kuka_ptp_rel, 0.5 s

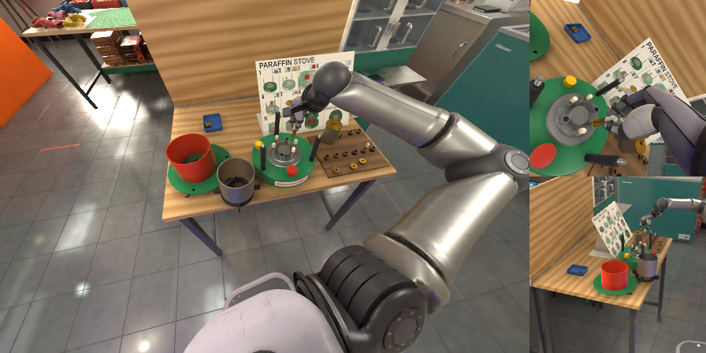R joints 139 76 58 115 -101 -74 47, 485 -281 207, 0 -1 -100, 99 -15 0, 4, tips 13 30 104, 19 46 105, 6 46 105, -8 36 47. Torso joints 707. Base. Head -22 55. Camera 117 -29 561, 53 -21 -82, -38 -93 0

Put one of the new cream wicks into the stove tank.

PTP_REL {A1 -3.83, A2 -1.94, A3 -3.69, A4 3.08, A5 -6.36, A6 4.05, A7 8.83}
GRIP(0.0)
